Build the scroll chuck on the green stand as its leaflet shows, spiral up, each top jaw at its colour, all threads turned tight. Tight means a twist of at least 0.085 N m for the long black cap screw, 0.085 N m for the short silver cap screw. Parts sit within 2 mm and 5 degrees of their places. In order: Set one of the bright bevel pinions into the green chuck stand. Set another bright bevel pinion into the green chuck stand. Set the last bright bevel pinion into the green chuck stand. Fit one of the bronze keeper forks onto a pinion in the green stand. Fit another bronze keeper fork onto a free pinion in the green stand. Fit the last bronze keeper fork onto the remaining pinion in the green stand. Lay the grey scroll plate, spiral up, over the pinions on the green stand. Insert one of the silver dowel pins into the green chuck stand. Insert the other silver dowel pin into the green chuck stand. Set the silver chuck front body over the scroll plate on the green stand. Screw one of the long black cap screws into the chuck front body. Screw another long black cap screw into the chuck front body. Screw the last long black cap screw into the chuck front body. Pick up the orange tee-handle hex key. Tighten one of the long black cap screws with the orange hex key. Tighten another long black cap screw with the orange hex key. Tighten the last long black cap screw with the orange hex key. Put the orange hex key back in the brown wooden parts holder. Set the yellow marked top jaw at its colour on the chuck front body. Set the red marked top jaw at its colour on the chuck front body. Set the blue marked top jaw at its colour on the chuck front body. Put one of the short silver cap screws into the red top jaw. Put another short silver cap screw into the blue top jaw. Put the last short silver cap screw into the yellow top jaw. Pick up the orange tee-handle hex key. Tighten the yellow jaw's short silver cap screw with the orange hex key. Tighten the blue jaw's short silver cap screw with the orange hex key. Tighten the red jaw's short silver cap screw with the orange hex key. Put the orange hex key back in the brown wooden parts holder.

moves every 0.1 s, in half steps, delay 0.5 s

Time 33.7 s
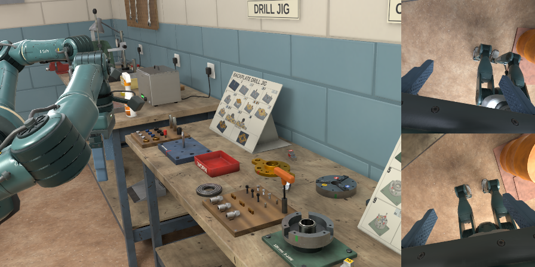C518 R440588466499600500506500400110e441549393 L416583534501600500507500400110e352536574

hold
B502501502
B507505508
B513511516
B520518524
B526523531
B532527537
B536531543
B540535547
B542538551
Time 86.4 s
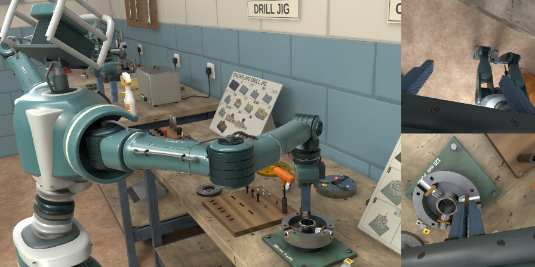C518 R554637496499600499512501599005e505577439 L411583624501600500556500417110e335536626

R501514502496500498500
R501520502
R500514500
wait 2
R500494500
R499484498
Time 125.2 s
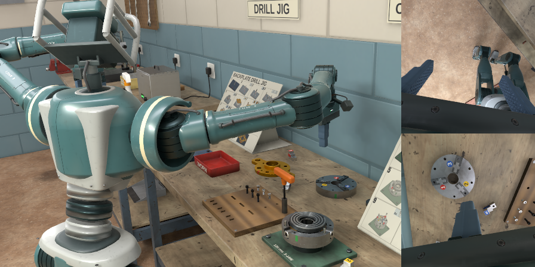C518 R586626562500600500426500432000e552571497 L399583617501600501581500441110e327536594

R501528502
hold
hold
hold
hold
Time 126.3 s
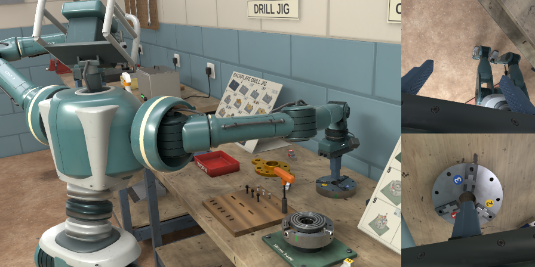C518 R594649564500600500415500447000e551580504 L399583617501600501581500441110e327536594

R502514499
R502510499
R500512500
R500512500
hold
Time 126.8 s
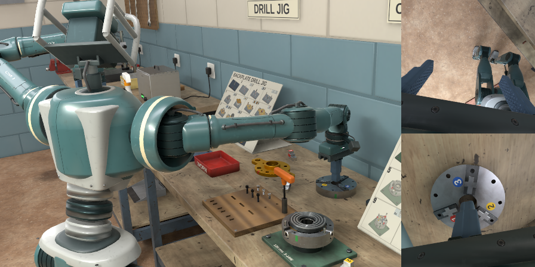C518 R595653564500600500415500447000e551582505 L399583617501600501581500441110e327536594

hold
hold
R500508500
R500514500
R500516500
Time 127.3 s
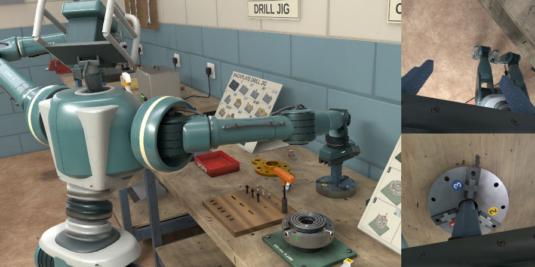C518 R595656564500600500415500447000e551583505 L399583617501600501581500441110e327536594

R501512502
hold
R498502501
hold
hold
R502500499500500500518
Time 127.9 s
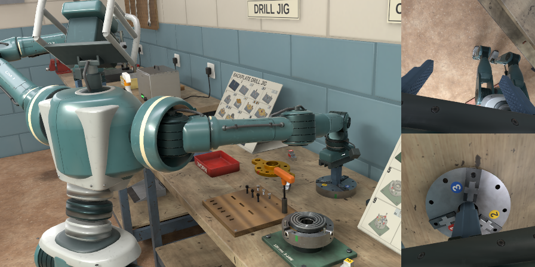C518 R595658564500600500415500447000e551585506 L399583617501600501581500441110e327536594

hold
hold
hold
hold
hold
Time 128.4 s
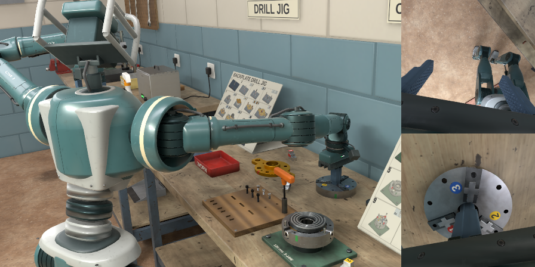C518 R595659564500600500415500447000e551585506 L399583617501600501581500441110e327536594

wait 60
R500496500
R500488500
R500472500
R500452500
R498428501
R496416498500502500500
R489414478500504500500e503454463
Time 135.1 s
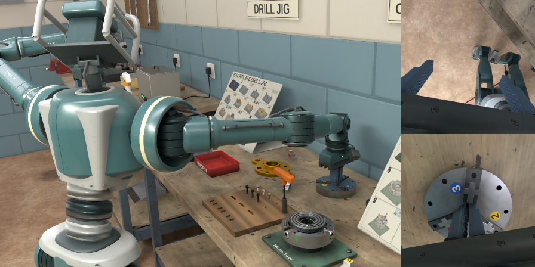C518 R595659564500600500415500447005e551584506 L399583617501600501581500441110e327536594

R482418457500506500500
R471430432500508500500
R466442421502510499500
R464452415502510499500
R463454413500510500500
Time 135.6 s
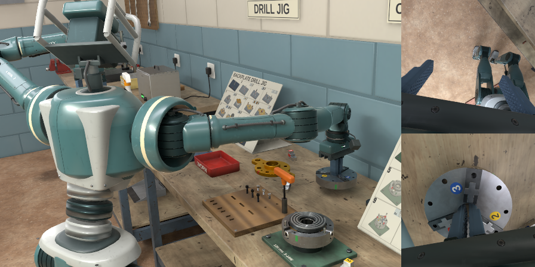C518 R595647563500600499415500447005e552578501 L399583617500600501581500441110e327536594

R463452413501510502500
R463452413500510500500
R463452413500512500500
R462454415500512500500
R463454413500510500500
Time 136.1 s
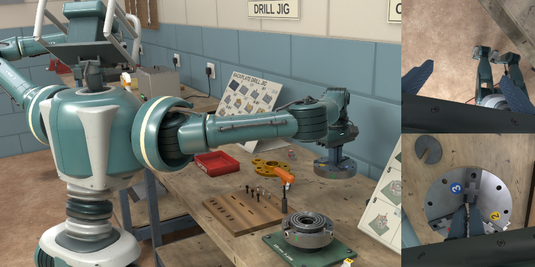C518 R587633545500600500411500454005e551573477 L399583617500600501581500441110e327536594

R463458413500510500500
R464472411500510500500
R461488410500512500500
R462506412500512500500e441538434
R464518418500510500500e440536440
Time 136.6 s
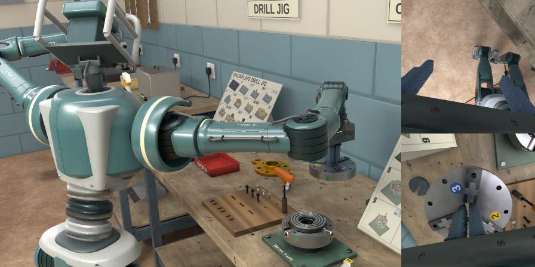C518 R578624522500600500407500463005e543577454 L399583617500600501581500441110e327536594

R469522429500508500500e440534447
R473522438500508500500
R479524453500506500500
R485528464498504501500
R492524481
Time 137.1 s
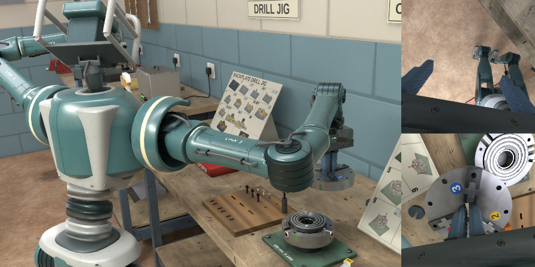C518 R569622500500600500404500473005e528585436 L399583617500600501581500441110e327536594

R495520493
R497512500
R498504501
hold
hold
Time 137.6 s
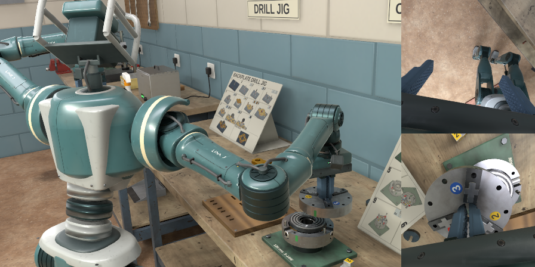C518 R563631486500600500403500478005e517589428 L399583617500600501581500441110e327536594

hold
hold
hold
hold
hold
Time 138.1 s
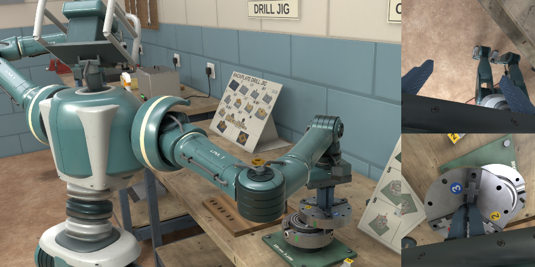C518 R563635486500600500403500478005e517589428 L399583617500600501581500441110e327536594

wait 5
R494490499
R488490501
R478488501
R468488500502502499500
R464488498e481510491
R463490499e483510493
R468490500e487508495
R476492500e485508493
R486494500e493504497
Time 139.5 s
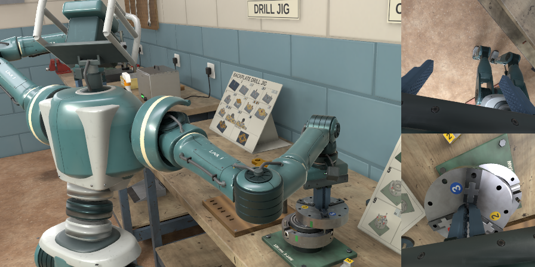C518 R560635486500600500402500478005e515589426 L399583617500600501581500441110e327536594

R493496500
hold
R498494501
R498494501
R498494501
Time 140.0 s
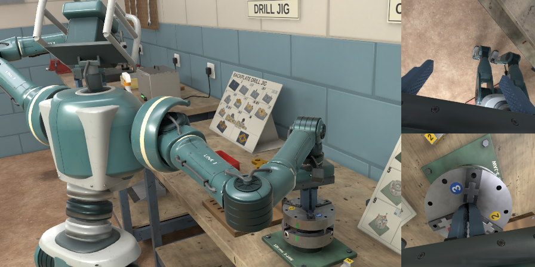C518 R553636486500600500402500479005e510591424 L399583617500600501581500441110e327536594

R498494501
R498496501
hold
hold
hold
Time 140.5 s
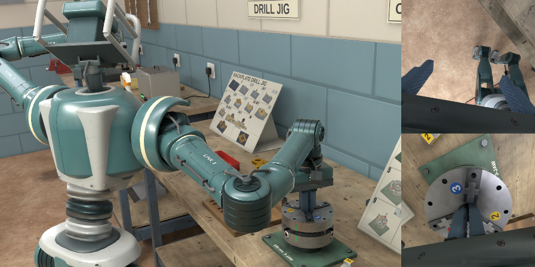C518 R552637486500600500402500479005e510591424 L399583617500600501581500441110e327536594

hold
hold
hold
R499494498
R499498498
